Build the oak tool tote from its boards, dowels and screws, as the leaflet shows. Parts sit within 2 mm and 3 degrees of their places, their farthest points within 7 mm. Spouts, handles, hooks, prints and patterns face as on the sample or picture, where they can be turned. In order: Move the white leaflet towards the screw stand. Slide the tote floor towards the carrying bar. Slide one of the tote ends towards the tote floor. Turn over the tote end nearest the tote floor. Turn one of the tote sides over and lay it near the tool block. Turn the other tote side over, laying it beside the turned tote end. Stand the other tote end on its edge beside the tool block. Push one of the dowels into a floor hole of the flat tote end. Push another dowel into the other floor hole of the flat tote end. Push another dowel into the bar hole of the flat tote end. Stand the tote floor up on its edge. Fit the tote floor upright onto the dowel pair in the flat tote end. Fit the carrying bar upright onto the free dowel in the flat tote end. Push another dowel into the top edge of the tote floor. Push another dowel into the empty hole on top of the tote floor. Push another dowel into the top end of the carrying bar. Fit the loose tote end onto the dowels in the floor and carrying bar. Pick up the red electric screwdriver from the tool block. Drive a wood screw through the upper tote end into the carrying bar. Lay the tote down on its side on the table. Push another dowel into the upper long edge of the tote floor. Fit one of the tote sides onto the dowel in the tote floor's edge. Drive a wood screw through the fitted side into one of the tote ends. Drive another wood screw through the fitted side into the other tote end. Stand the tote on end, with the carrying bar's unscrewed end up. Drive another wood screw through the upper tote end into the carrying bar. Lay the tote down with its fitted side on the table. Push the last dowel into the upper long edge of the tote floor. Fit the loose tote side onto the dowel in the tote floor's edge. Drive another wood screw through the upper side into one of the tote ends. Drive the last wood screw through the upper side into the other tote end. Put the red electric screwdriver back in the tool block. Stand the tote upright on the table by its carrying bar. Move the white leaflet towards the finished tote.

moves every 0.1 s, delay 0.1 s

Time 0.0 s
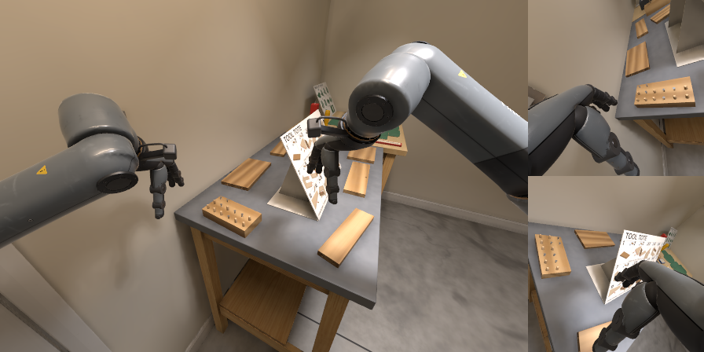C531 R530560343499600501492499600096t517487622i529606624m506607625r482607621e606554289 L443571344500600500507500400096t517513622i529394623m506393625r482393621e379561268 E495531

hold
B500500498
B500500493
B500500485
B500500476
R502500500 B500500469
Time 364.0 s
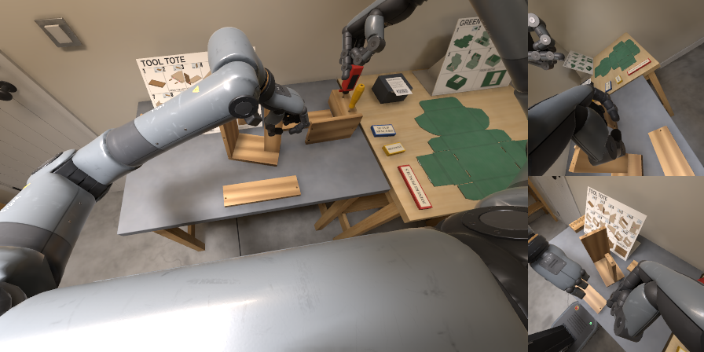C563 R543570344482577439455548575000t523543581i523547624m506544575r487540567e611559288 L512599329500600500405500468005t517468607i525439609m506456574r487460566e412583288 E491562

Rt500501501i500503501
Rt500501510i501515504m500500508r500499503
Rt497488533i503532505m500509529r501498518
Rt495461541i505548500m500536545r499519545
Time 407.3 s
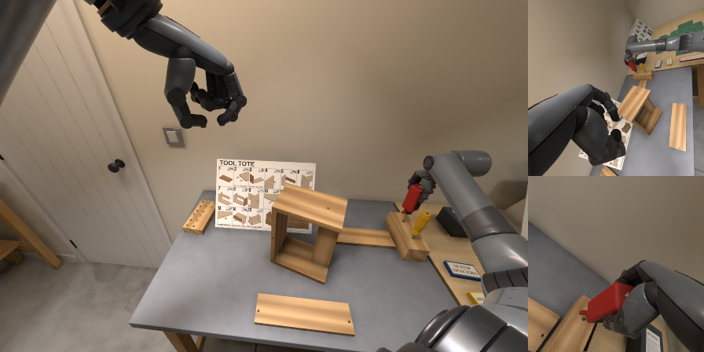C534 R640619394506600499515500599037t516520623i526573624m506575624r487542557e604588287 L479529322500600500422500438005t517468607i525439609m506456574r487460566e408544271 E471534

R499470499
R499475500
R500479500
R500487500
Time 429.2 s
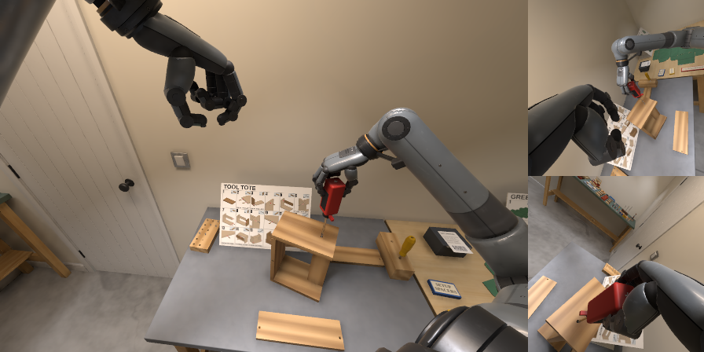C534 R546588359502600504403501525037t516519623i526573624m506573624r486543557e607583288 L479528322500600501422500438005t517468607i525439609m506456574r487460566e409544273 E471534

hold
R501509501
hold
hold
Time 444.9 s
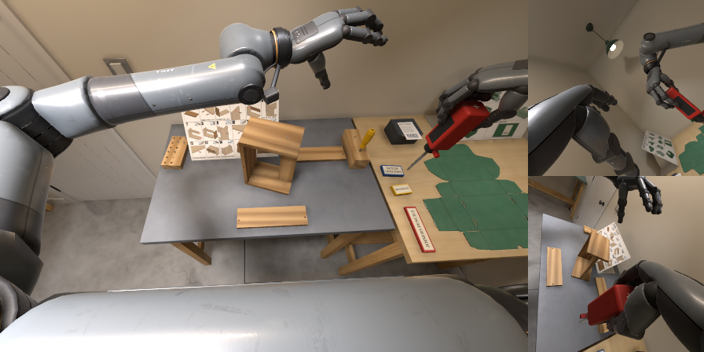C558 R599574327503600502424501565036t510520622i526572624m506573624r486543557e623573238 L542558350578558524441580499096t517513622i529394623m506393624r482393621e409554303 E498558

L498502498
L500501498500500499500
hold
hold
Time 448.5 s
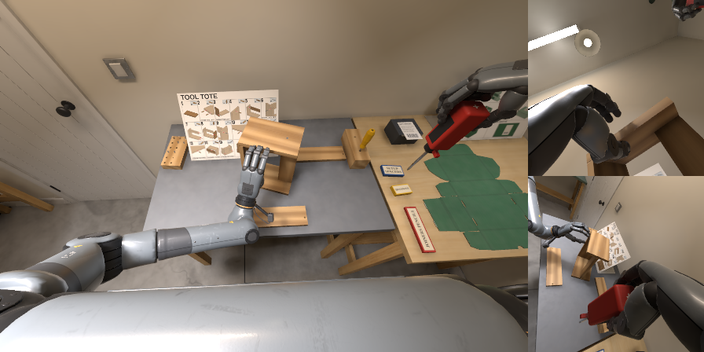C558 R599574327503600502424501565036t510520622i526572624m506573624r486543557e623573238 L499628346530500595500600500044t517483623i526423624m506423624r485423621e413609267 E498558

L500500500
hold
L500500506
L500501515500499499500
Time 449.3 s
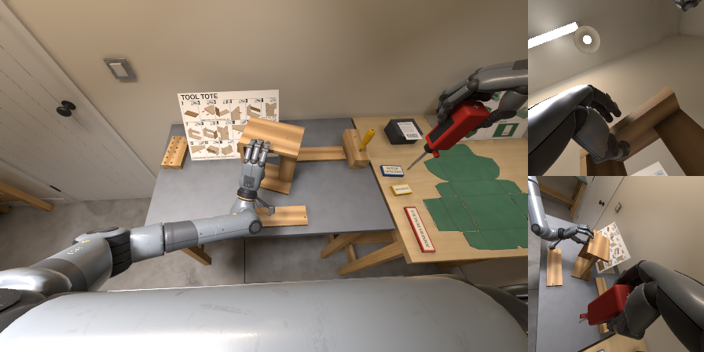C558 R599574327503600502424501565036t510520622i526572624m506573624r486543557e623573238 L499629354529499596501600501044t517483623i526423624m506423624r485423621e417609271 E498558

L503499511
L501499505
hold
hold
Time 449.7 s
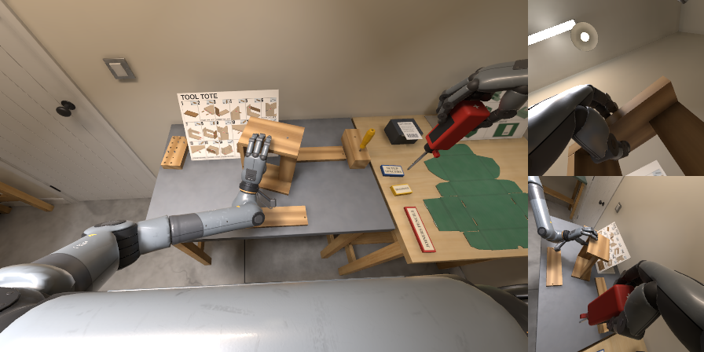C558 R599574327503600502424501565036t510520622i526572624m506573624r486543557e623573238 L501629359529499596501600500044t517483623i526423624m506423624r485423621e420609274 E498558

hold
hold
Lt500497500i500502500m500502500r500503500
Lt500495500i500505500m500504500r500505500
Lt500495500r500505500
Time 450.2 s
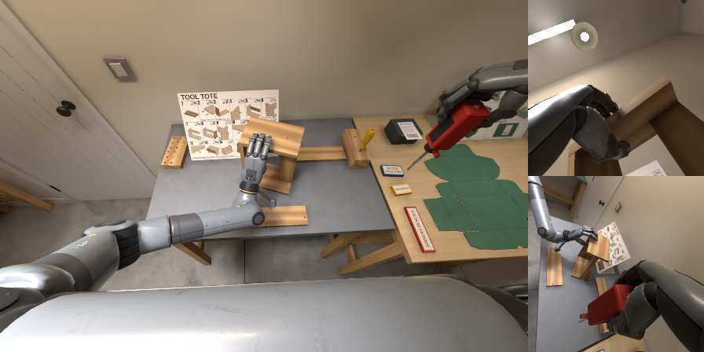C558 R599574327503600502424501565036t510520622i526572624m506573624r486543557e623573238 L501629359529500596501600500043t517483623i526424624m506423624r485423621e420609274 E498558

Lt500496500i500504500m500504500r500506500
Lt500497500i500504500m500504500r500506500
Lt500497500i500504500m500504500r501506500
Lt500497500i500504500m500504500r501506500
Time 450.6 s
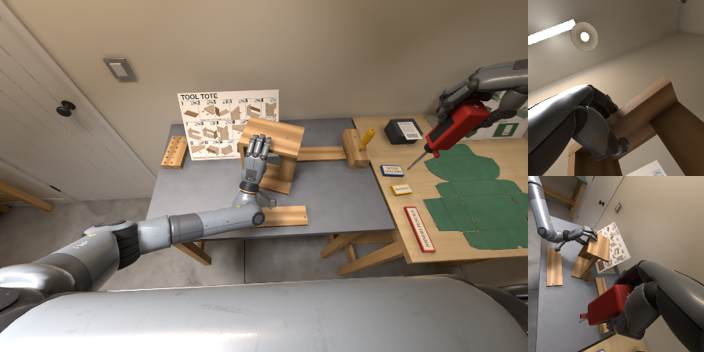C558 R599574327503600502424501565036t510520622i526572624m506573624r486543557e623573238 L501629359529499596501600500032t517477623i526430624m506428624r485431621e420609274 E498558

Lt500497500i500504500m500504500r501506500
Lt500496500i500504500m500504500r501506500
Lt500496500i500504500m500504500r500501499
Lt500496500i500504500m500504500r500500499
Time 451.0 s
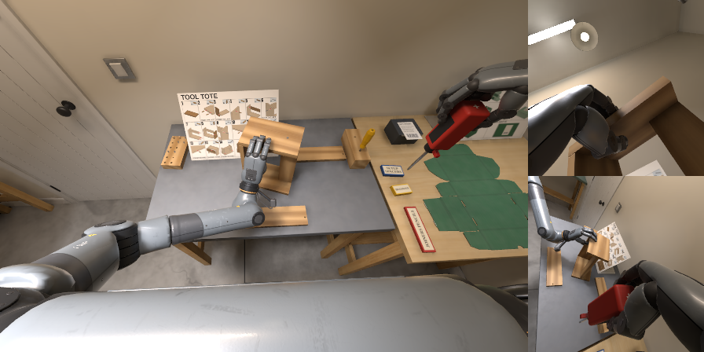C558 R599574327503600502424501565036t510520622i526572624m506573624r486543557e623573238 L501629359529499596501600500023t517474623i525435624m506433624r486437622e420609274 E498558

Lt500496500i500504500m500504500
Lt500496500i500499500m500504500
Lt500496500i500499500m500499500
Rt510541485m500477490 Lt500496500m500498500
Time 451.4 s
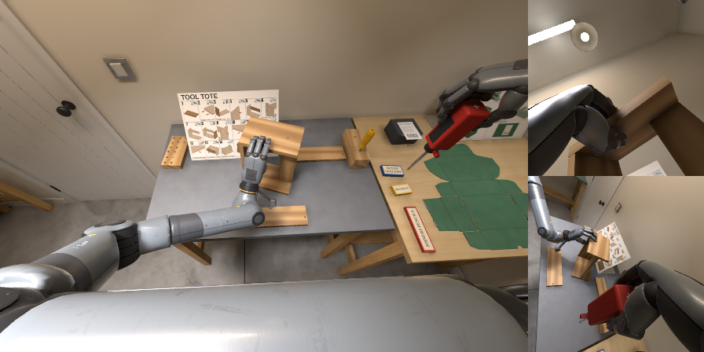C558 R599574327503600502424501565036t510520622i526572624m506573624r486543557e623573238 L501628359529499596501600500015t517469623i525437625m506437624r486436621e420609274 E498558

Lt500496500
Lt499500500i500501500
Lt501486495i499510497m500505498r500502499
Lt504470486i498519493m500510496r500505499
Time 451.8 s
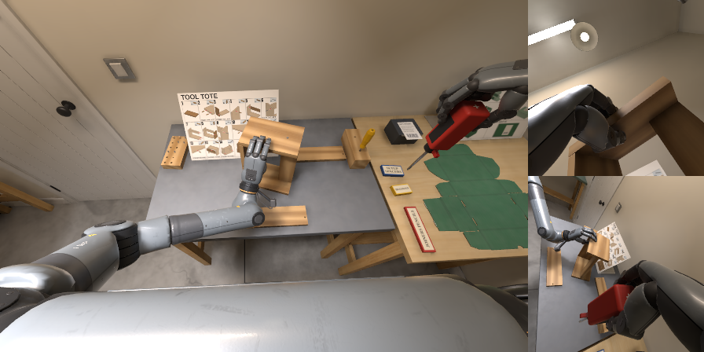C558 R599574327503600502424501565036t511520623i526572624m506573624r486543557e623573238 L501629359529499596501600500013t517465623i525437625m506436624r486436621e420609274 E498558

Lt506461478i498525489m500513495r500506498
Lr500506498
Lr501507498
hold
hold
Lt507463479
hold
L499499499
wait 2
Rt508542485m500478490 L500495505495499501500
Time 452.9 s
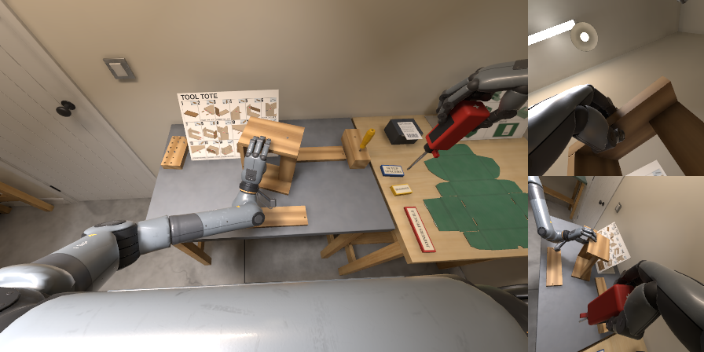C558 R599574327503600502424501565036t511520623i526572624m506573624r486543557e623573238 L501629359529499596501600500009t516463623i525438624m506437624r486437621e419609274 E498558

L502490511490499502500
L503488516487500503500
L504486518486500503500
L502483517486501503500t508461478e486488507
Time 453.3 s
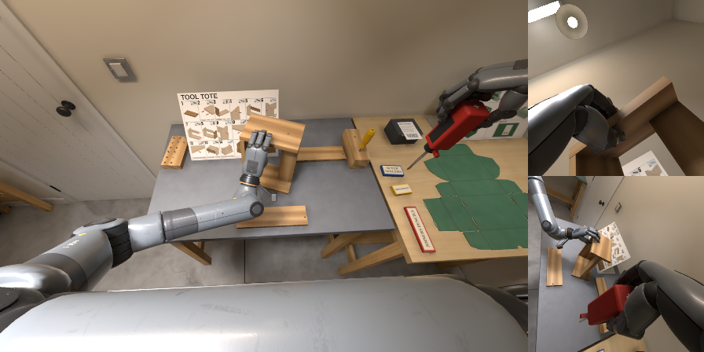C558 R599574327503600502424501565036t510520623i526572624m506573624r486543557e623573238 L502626364528515595497599486010t516465623i525439624m506438624r486438621e416607274 E498558

L497480513488502503500
L483477503493506502500t508459477i498520491m500508496
L469478493498509501500
L458485488500511500500
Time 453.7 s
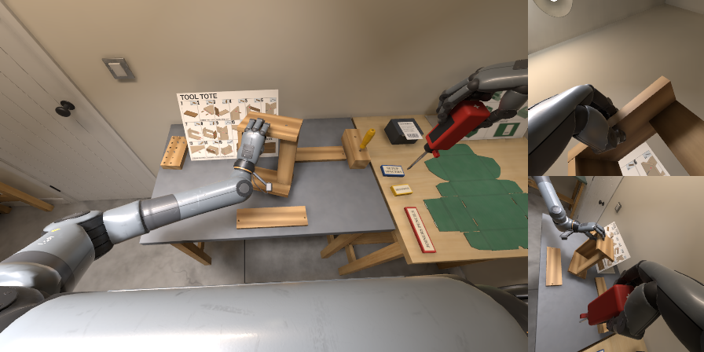C558 R599574327503600502424501565036t510520623i526572624m506573624r486543557e622573237 L498620368533530590491595471010t517466623i525439624m506440623r486441620e408601275 E498558

L455492488501512499500e461471488
L455495490501512499500
L456496491501512500500
L456496490501512500500
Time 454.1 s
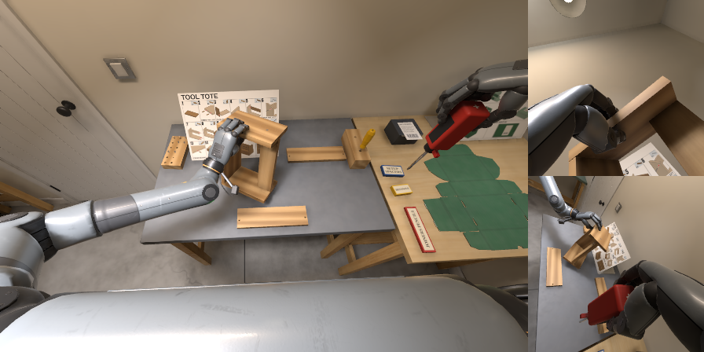C558 R599574327503600502424501565036t510520623i526572624m506573624r486543557e623573238 L481619364548530582486595473010t517466623i525440624m506440623r486440620e392590270 E498558

L457496489501513499500
L456496489501513499500e483473494
L456496490501512499500e487475497
L456496490501511499500
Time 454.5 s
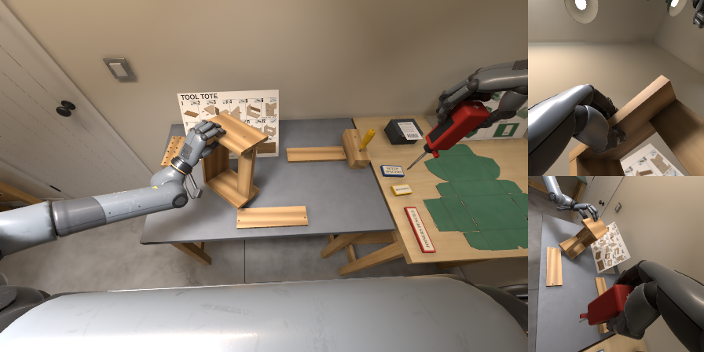C558 R599574327503600502424501565036t510520623i526572624m506573624r486543557e623573238 L463619360563530572482595477010t517466623i525440624m506440623r486441620e382578265 E498558

L457497490501512500500
L457497490501512500500
L457496490500512499500
L457496490500512499500
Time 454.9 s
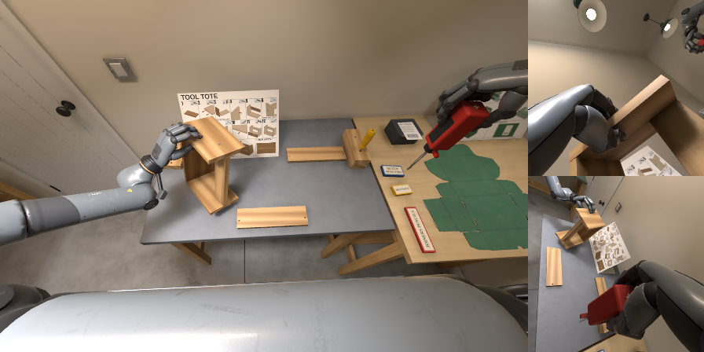C558 R599574327503600502424501565036t510520623i526572624m506573624r486543557e623573237 L445619355574529560478596481010t517466623i525440624m506440623r486441620e378571263 E498558

L457497490500512500500
L457497490500512500500e502498509
L457497491501512499500
L457496491501512499500
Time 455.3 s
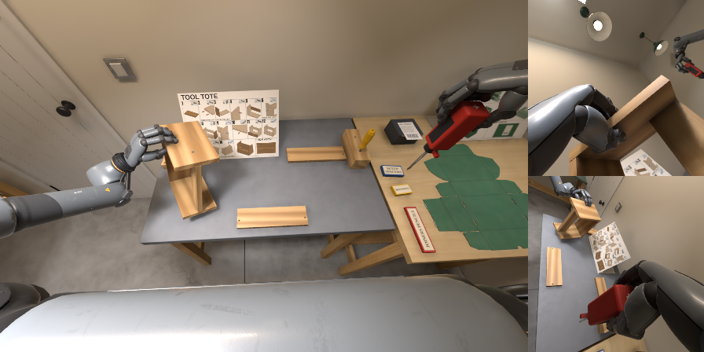C558 R599574327503600502424501565036t510520623i526572624m506573624r486543557e623573238 L427619351584530545475596485010t517466623i525440624m506440623r486441620e378569265 E498558

L459498491500512500500
L465507493500510501500
L474514496500508501500
L487510498500505501500
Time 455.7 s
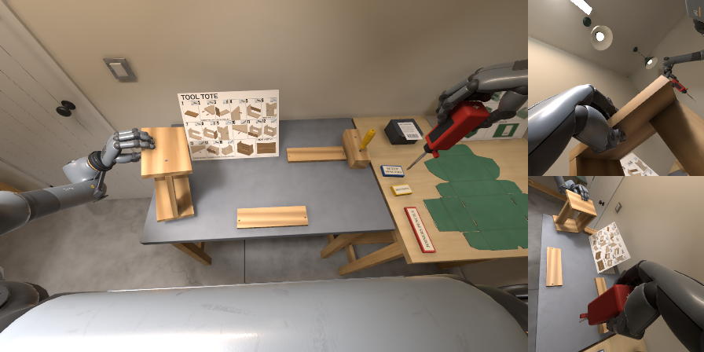C558 R599574327503600502424501565036t510520623i526572624m506573624r486543557e623573238 L411622348590530531472595489010t517466623i525440624m506440623r486440620e382574270 E498558

L496502499
hold
hold
L502500501
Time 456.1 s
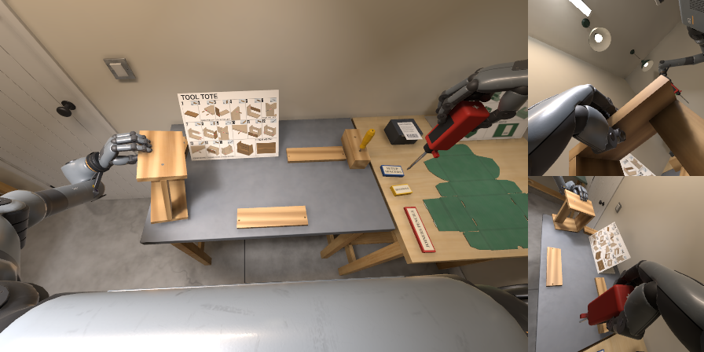C558 R599574327503600502424501565036t510520623i526572624m506573624r486543557e623573238 L409624348591531528471595490010t517465623i525439624m506439623r486440620e386580273 E498558

L514500506498500505500
L528500510496500511500
L535501511495500514500
L536502511495500515500e490472501
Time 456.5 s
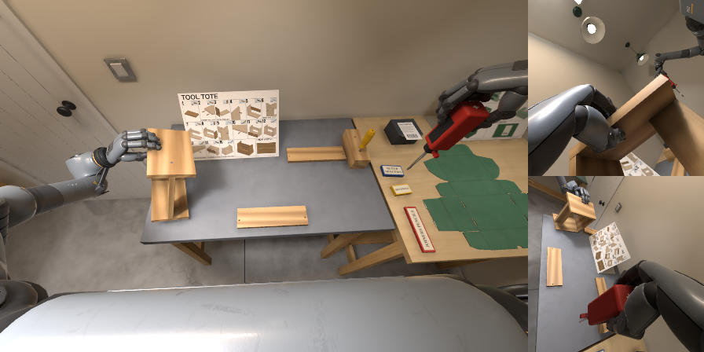C558 R599574327503600502424501565036t510520623i526572624m506573624r486543557e623573238 L417624350587541526461591487009t517464623i525438624m506438623r486439620e384575273 E498558

L536505512495499515500e493477503
L535506512496499515500
L534508511496500515500
L532510511495500514500t506461477i498523490m500509497
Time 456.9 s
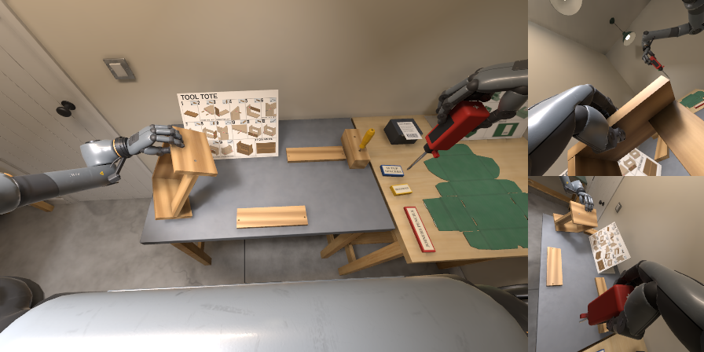C558 R599574327503600502424501565036t510520623i526572624m506573624r486543557e623573238 L432626355576560523442580482009t517464623i525438624m506438623r486440620e380565273 E498558

L533513511495499514500
L532514511495499515500
L531516510495500515500
L530518510495500515500
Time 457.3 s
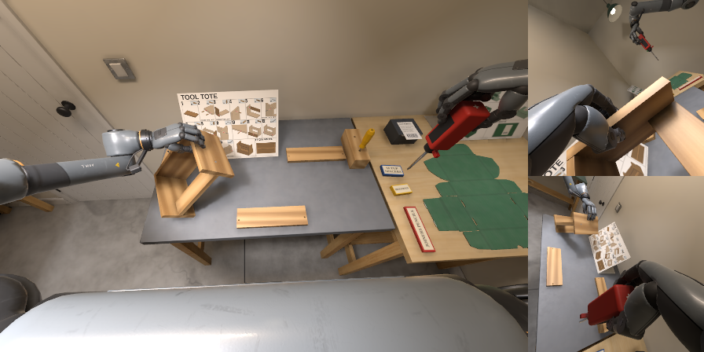C558 R599574327503600502424501565036t510520623i526572624m506573624r486543557e623573238 L446632359562576519427565477009t518464623i525438624m506438623r486440620e382562277 E498558

L530520509495500515500
L529521508496500515500e516496522
L528522508496500515500e519497524
L528523507495500515500e522499525
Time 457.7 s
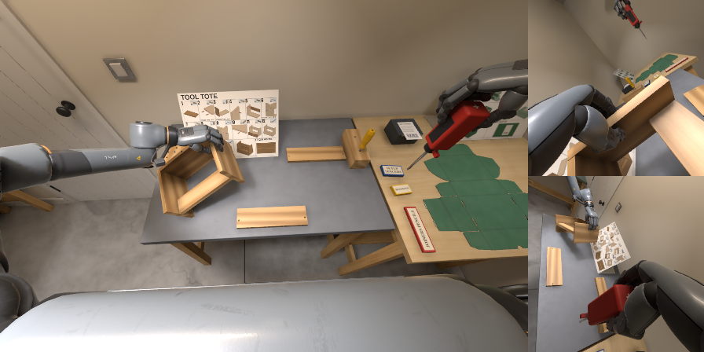C558 R599574327503600502424501565036t510520623i526572624m506573624r486543557e623573238 L459641363544589514415546474009t517464623i525438624m506438624r486439620e388561285 E498558

L526525507496500515500e525499525
L525525507496500514500e529498526
L522525506496500514500
L519523505497500513500
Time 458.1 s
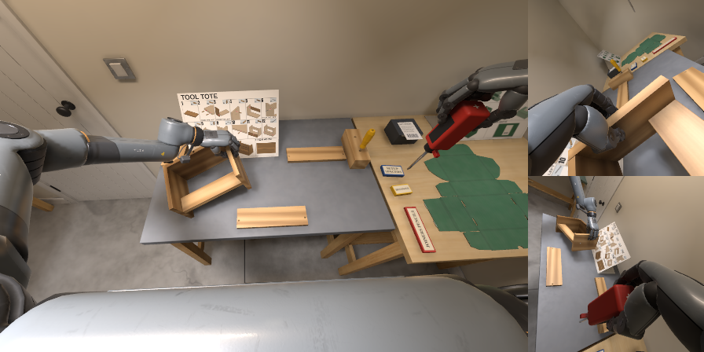C558 R599574327503600502424501565036t510520623i526572624m506573624r486543557e623573238 L469653366525597507408526472009t517464623i525438624m506438624r486439621e399561295 E498558

Rt508542485 L516522504497499511500
L514519503498499510500
L511515502498500508500
L508511502499500506500
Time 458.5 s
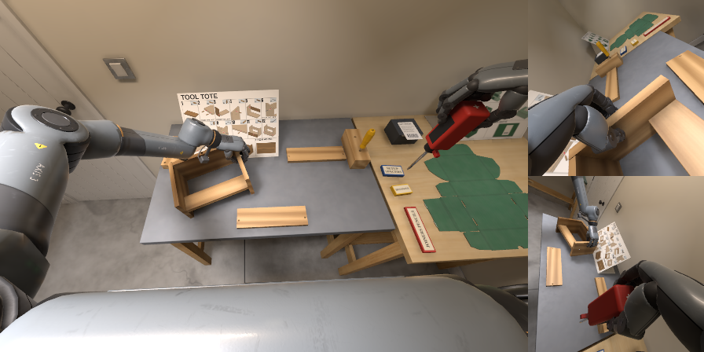C558 R599574327503600502424501565036t509520622i526572624m506573624r486543557e623573238 L475663367509600503405509471009t517464623i525438624m506438624r486439621e411562302 E498558

L507510501499500506500
L507509501499500505500
L505504500
L502499499500500501500
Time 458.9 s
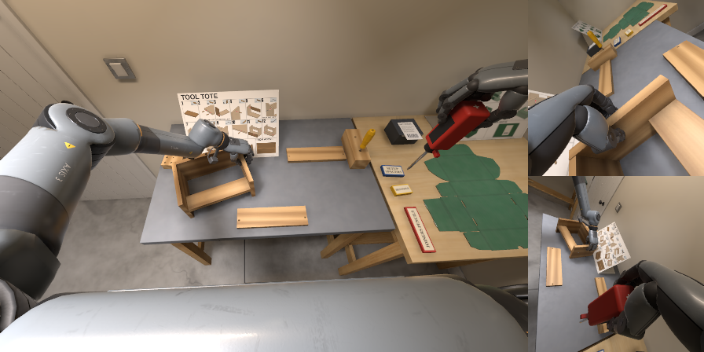C558 R599574327503600502424501565036t509520622i526572624m506573624r486543557e623573238 L478669368501600501404501471009t517464623i525438624m506438624r486439621e419564306 E498558

hold
L500497499
L500499499t504470486i499518493m500507498r500504499
Lt501489496i500506498m500502499r500501500
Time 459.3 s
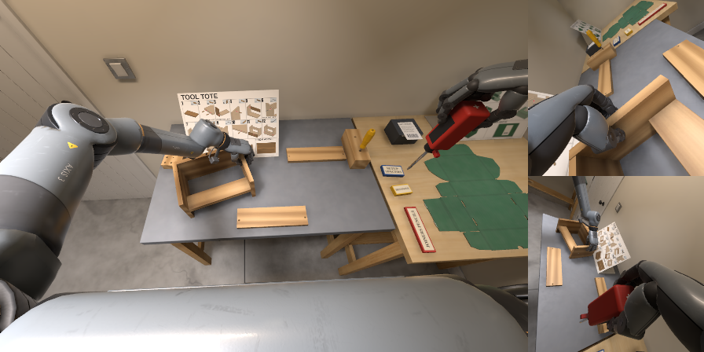C558 R599574327503600502424501565036t509520622i526572624m506573624r486543557e623573238 L478669368501600501404501471010t517464623i525438624m506438624r486439621e420564306 E498558

Lt500501500i500499500m500499500r500499500
Lt500501500i500499500
Lt500501500i500499500m500499500r500498500
Lt500501500i500498500m500498500r500498500
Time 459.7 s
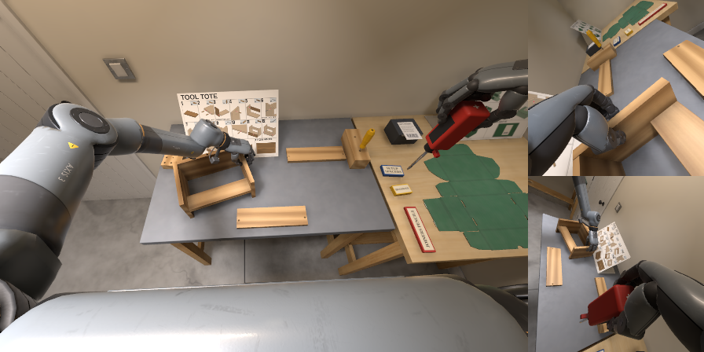C558 R599574327503600502424501565036t509520622i526572624m506573624r486543557e623573238 L478669368501600501404501471014t517466623i525435625m506436624r486437621e420564306 E498558

Lt500507500i500495500m500494500r500495500
Lt500513500i501488499m500488499r499490500
Lt500513500i501489500m500489500r499490500
Li500495500m500495500
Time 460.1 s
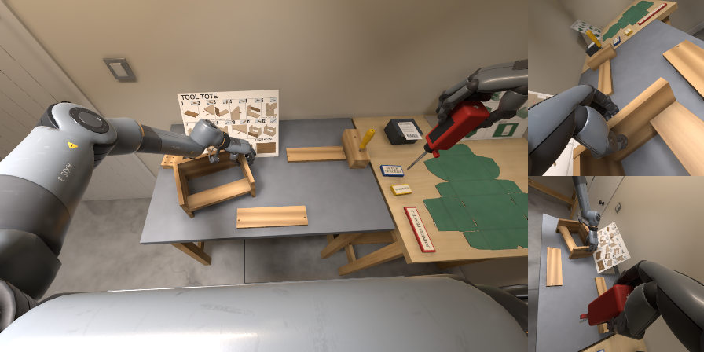C558 R599574327503600502424501565036t509520622i526572624m506573624r486543557e623573238 L478669368501600501404501471032t517475623i526427624m506427624r485429621e420564306 E498558

hold
Li500502500
hold
hold
L499485500
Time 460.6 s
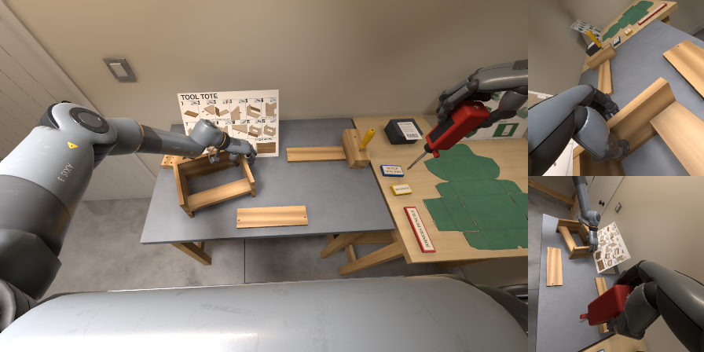C558 R599574327503600502424501565036t509520622i526572624m506573624r486543557e623573238 L478669368501600501404501471040t517481623i526425625m506424624r485425621e420564306 E498558

L497471498500499500500
L486466491500496500500
L473470482500492500500
L462477476500488500500
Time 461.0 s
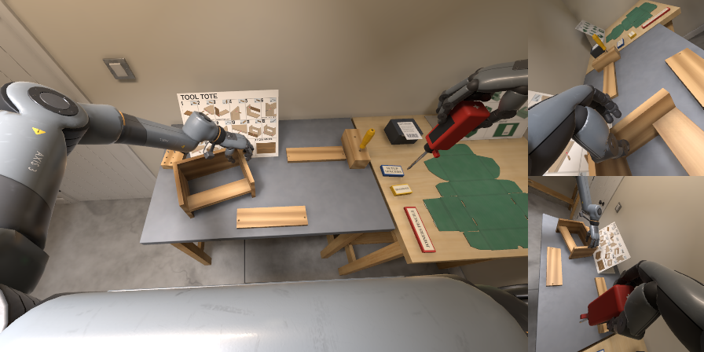C558 R599574327503600502424501565036t509520622i526572624m506573624r486543557e622573238 L474658366500600501406501467040t517481623i526425625m506424624r485425621e414555305 E498558

L456485472500486500500
L454490471499486500500
L455490471499486500500
L455490471499486500500
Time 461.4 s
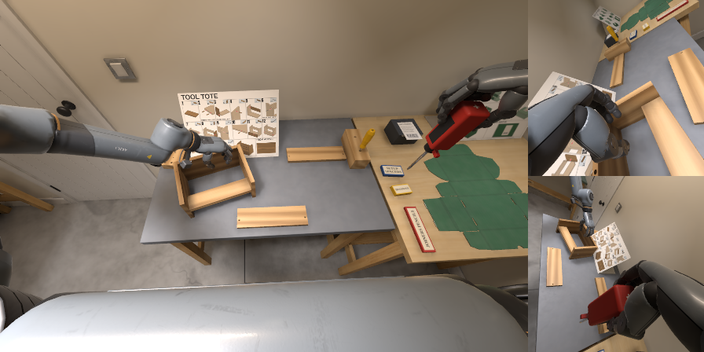C558 R599574327503600502424501565036t509520622i526572624m506573624r486543557e623573238 L456651355500600501415501448040t517481623i526425625m506424624r485425621e396545295 E498558

L456490471499486500500
L455490471500486500500
L455490471500486500500
L454490470499486500500
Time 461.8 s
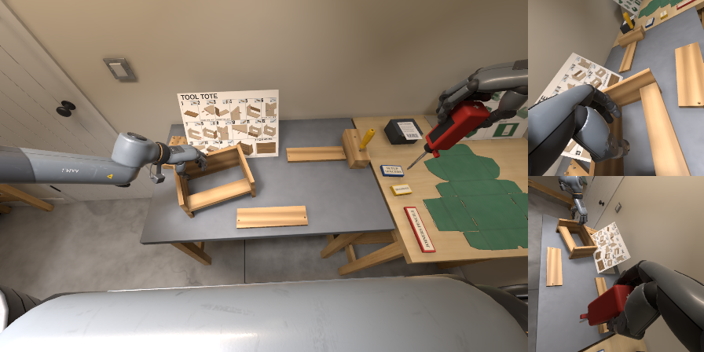C558 R599574327503600502424501565036t509520622i526572624m506573624r486543557e623573238 L437646343500600501427501431040t517481623i526425625m506424624r485425621e381539277 E498558

L455490471499485500500
L456490471500485500500
L456491471500486500500
Rt510542485m500477490 L455490471499486500500
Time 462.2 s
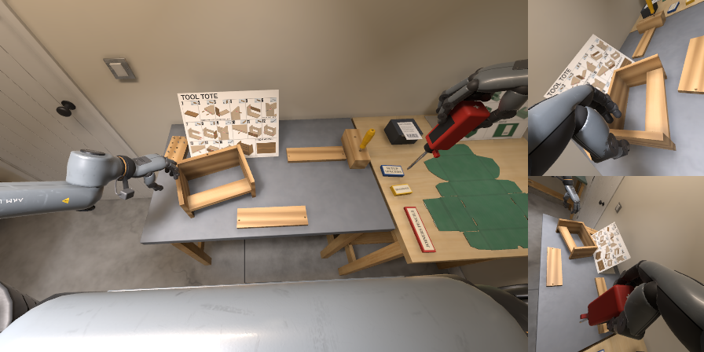C558 R599574327503600502424501565036t509520622i526572624m506573624r486543557e623573238 L418642331500600501444501417040t517481623i526425625m506424624r485425621e373535256 E498558

L456490471499486500500
L459491474500487500500
L463493475500488500500
L462493475499488500500
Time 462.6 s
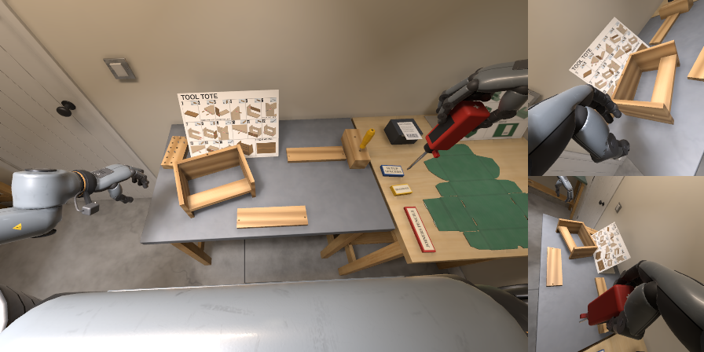C558 R599574327503600502424501565036t510520623i526572624m506573624r486543557e623573238 L400637320500600501462501407040t517481623i526425625m506424624r485425621e372531236 E498558

L458491473499487500500e508492467
L456490472499486500500e510492466
L456490471500486500500e511493468
L461491474500488500500e511493474
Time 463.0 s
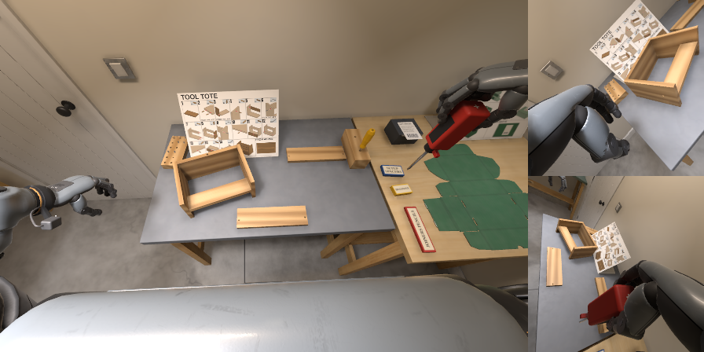C558 R599573327503600502424501565036t510520623i526572624m506573624r486543557e623573238 L382633308500600501481501402040t517481623i526425625m506424624r485425621e376527221 E498558

L470493480500490500500e508496483
L481496488499494500500e505497490
L492498496e502498496
L497500500500499500500e500500501
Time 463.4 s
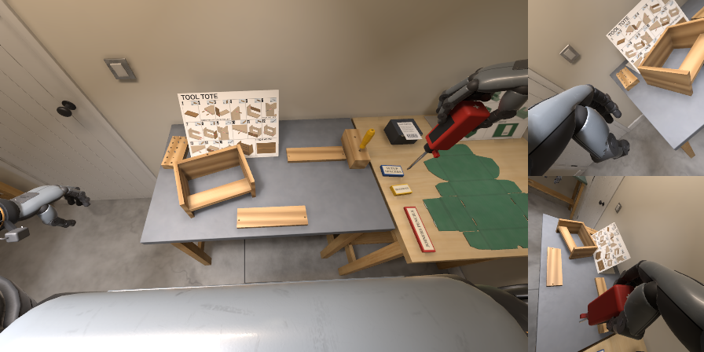C558 R599574327503600502424501565036t510520623i526572624m506573624r486543557e623573239 L371631301500600500493500400040t517481623i526425625m506424624r485425621e379525213 E498558

Le500499500
hold
hold
L500500499 B503500500
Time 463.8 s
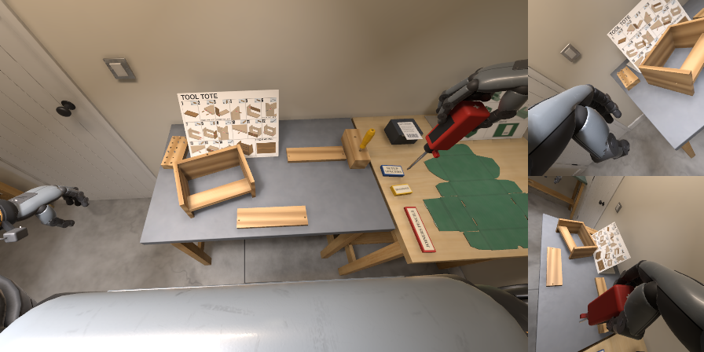C558 R599574327503600502424501565036t510520623i526572624m506573624r486543557e623573238 L371631301500600500494500400040t517481623i526425625m506424624r485425621e379525212 E498558

B513500500
B527500500
B540500500
B551500500
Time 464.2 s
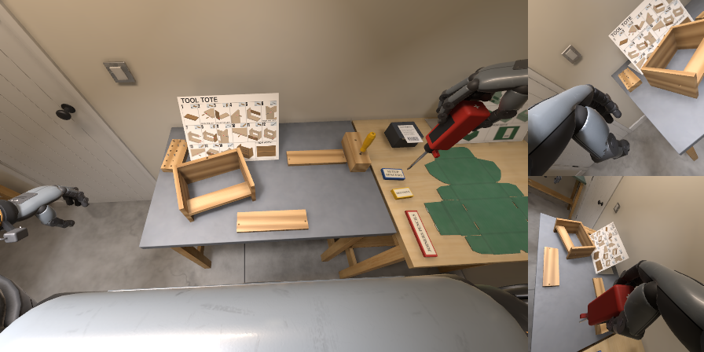C557 R599573328503600503424500565036t510520623i526572624m506573624r486543557e623573239 L371630302500600501494501400040t517481623i526425625m506424624r485425621e379525213 E498558

B558500500
B561500500
B561500500
B558500500
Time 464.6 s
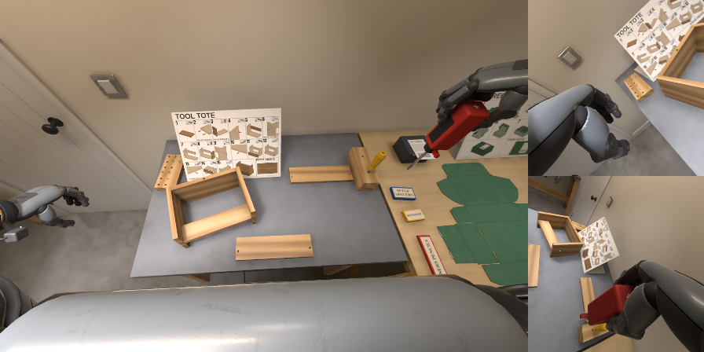C558 R599574327503600502424501565036t510520623i526572624m506573624r486543557e623573234 L371631301500600500494500400040t517481623i526425625m506424624r485425621e379525208 E498558

B550500500
B539500500
L500499497 B527500500
B513500500
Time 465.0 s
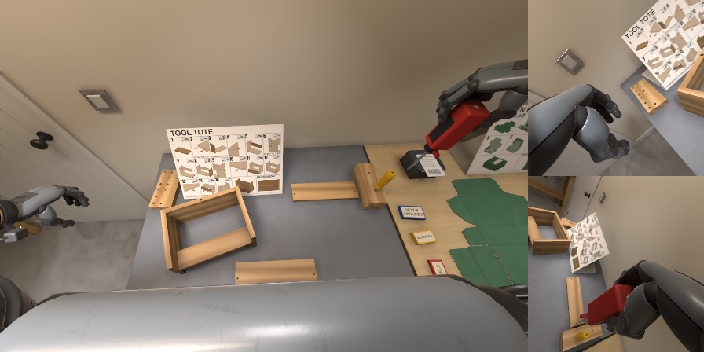C558 R599574327503600502424501565036t510520623i526572624m506573624r486543557e623572235 L371631301500600500494500400040t517481623i526425625m506424624r485425621e379525209 E498558

hold
hold
hold
hold
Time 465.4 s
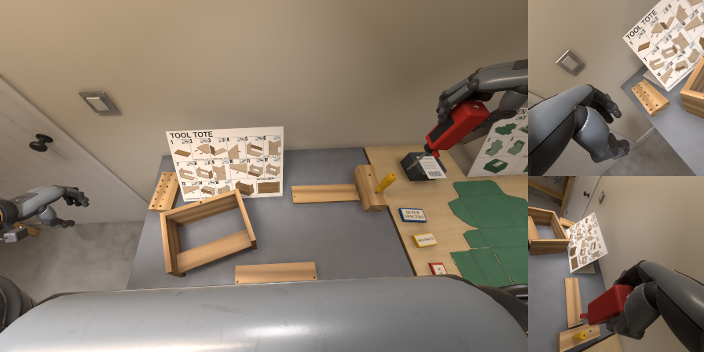C558 R599573327503600502424501565036t510520623i526572624m506573624r486543557e623573239 L371631302500600501494501400040t517481623i526425625m506424624r485425621e379525213 E498558

hold
hold
R500502501 L500503501
R500506497e500508500 L500508497e500508500
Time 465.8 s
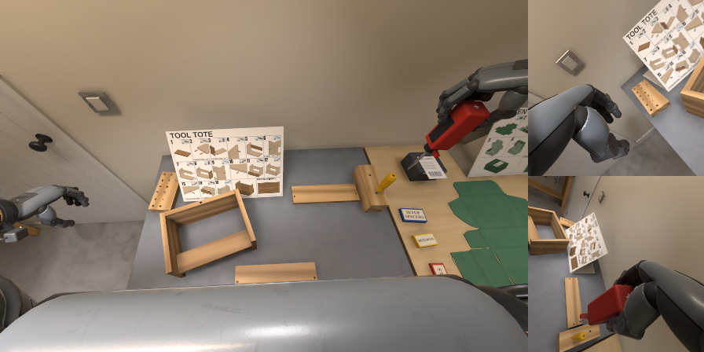C558 R599574327503600502424501565036t510520623i526572624m506573624r486543557e623573237 L371631301500600500494500400040t517481623i526425625m506424624r485425621e379525211 E498558

R500513496e500516501 L499515496e500516500
R499520498e500521500 L499522498e500522500
R499525501e500523498 L500526501e499525500
R500526502e500524499 L500527502e499526500
